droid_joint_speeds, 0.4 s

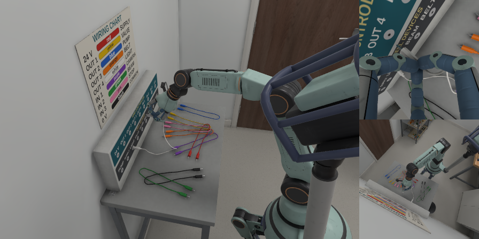R joints 7 6 84 20 45 146, 609 -14 164, 55 16 -82, -78 -25 -57, 1, tips 0 -9 130, 8 1 135, -8 1 135. Torso joints 89. Base. Camera 131 664 829, 35 -68 -64, -89 -45 -2

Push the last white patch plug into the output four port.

[-0.01, 0.05, -0.07, -0.01, 0.02, 0.10, 1.00, 0.000, 0.000, 0.000, 0.000, 0.000, 0.000, 0.000, 0.000, 0.000, 0.000, 0.000, 0.000, 0.000]
